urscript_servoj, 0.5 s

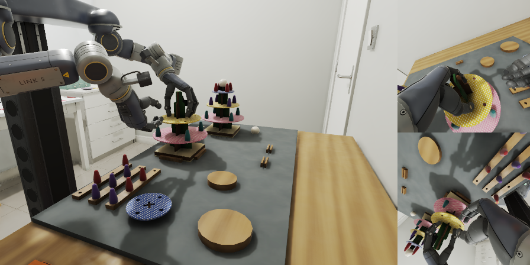R joints 51 68 -86 102 99 -64 135, 448 -20 174, 5 99 -14, 0 -14 -99, 20, tips 15 29 124, 24 64 125, 6 65 125, -10 40 66, -22 39 59. L joints 53 73 -93 123 38 -70 85, 457 92 152, 8 -33 -94, -99 -9 -6, 51, tips 16 -14 125, 23 -80 126, 7 -80 125, -10 -40 66, -21 -39 60. Torso joints 560. Base. Camera 822 -595 326, -38 88 -30, 92 39 0
servoj([0.8987, 1.1831, -1.4951, 1.7739, 1.7211, -1.1136, 2.3588]) # right
rq_move(202) # right
set_thumb([0.015, 0.029, 0.124]) # right
set_index([0.024, 0.064, 0.125]) # right
set_middle([0.006, 0.065, 0.125]) # right
set_ring([-0.010, 0.040, 0.066]) # right
set_little([-0.022, 0.039, 0.059]) # right
servoj([0.9174, 1.2742, -1.6185, 2.1393, 0.6703, -1.2189, 1.4872]) # left
rq_move(119) # left
set_thumb([0.016, -0.014, 0.125]) # left
set_index([0.023, -0.080, 0.126]) # left
set_middle([0.007, -0.080, 0.125]) # left
set_ring([-0.010, -0.040, 0.066]) # left
set_little([-0.021, -0.039, 0.060]) # left
set_torso([0.560])
set_base([0.000, 0.000, 0.0000])

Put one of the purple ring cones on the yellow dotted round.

servoj([0.7118, 1.3902, -1.4548, 1.5467, 1.8616, -1.4665, 2.0548]) # right
rq_move(194) # right
set_thumb([0.015, 0.028, 0.124]) # right
set_index([0.024, 0.066, 0.125]) # right
set_middle([0.006, 0.066, 0.125]) # right
set_ring([-0.010, 0.040, 0.065]) # right
set_little([-0.021, 0.039, 0.059]) # right
servoj([1.0192, 1.3838, -1.4998, 2.1195, 0.9084, -1.1872, 1.2834]) # left
rq_move(116) # left
set_thumb([0.015, -0.014, 0.125]) # left
set_index([0.023, -0.081, 0.126]) # left
set_middle([0.006, -0.081, 0.126]) # left
set_ring([-0.010, -0.040, 0.067]) # left
set_torso([0.561])
